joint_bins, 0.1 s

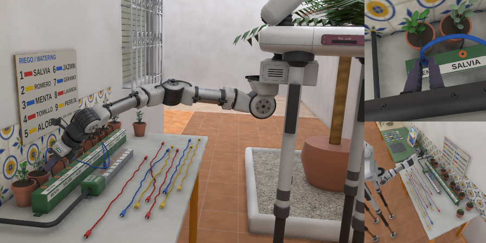R joints -20 100 -114 52 74 -61 72, 879 484 148, 64 9 -76, 16 -99 1, 13. Torso joints 653. Base. Camera 89 1435 592, 31 -92 -23, -95 -32 2

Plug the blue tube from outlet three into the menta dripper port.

126 124 127 123 124 133 125 0 128 128 128 128
